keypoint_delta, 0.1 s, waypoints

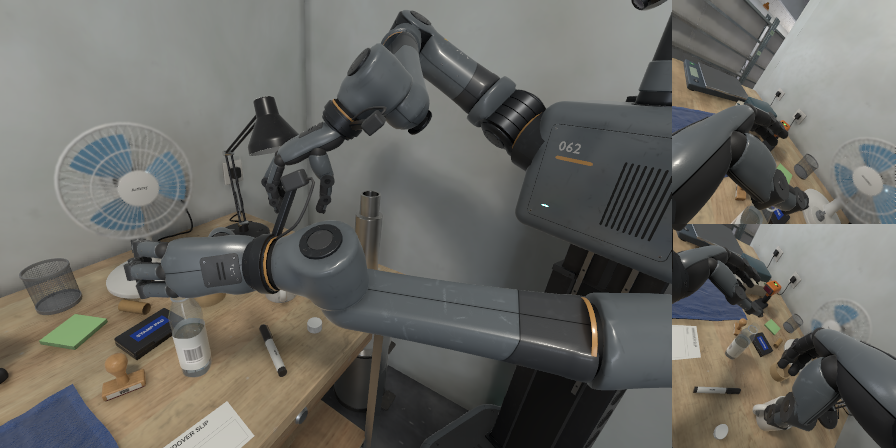R -56 193 486, -4 100 8, -100 -4 4, 52, tips 17 12 123, 27 81 125, 6 81 124, -16 81 121. L -201 208 368, -58 26 77, 80 3 60, 75, tips 17 -1 123, 28 -92 124, 6 -92 125, -17 -92 121. Camera 1377, 1 43 90, 100 -2 0

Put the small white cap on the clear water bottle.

R509547539503498455519504516t500500500i500500500m500500500r500500500 L490501512501501502496506494t500500500i500501500m500500500r500500500
